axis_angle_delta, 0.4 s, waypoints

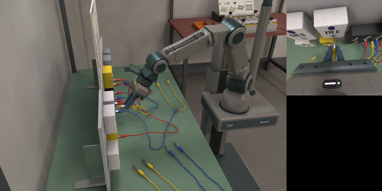R 290 -618 230, 2 -57 -82, -100 -1 -1, 14. Base. Camera 1192 -649 821, -85 10 -52, 13 99 -2

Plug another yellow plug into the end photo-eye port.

position: 0.0 -2.6 0.0; gripper: 0.0
base: 0.0 0.0 0.0
